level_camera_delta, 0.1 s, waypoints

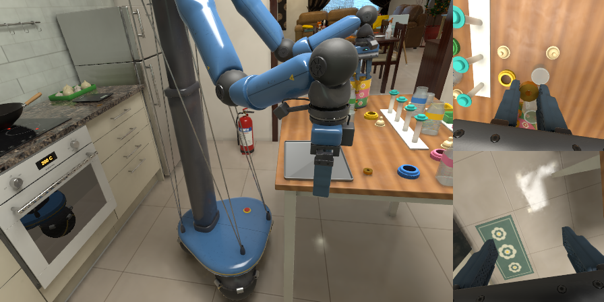R 166 319 444, 0 100 0, 35 0 94, 94. L 537 303 1094, 7 100 -3, -96 8 28, 27. Base. Camera 519, -5 48 88, 99 10 0

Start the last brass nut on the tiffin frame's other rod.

R500500500500500500500 L499499500500500500492 B488533579
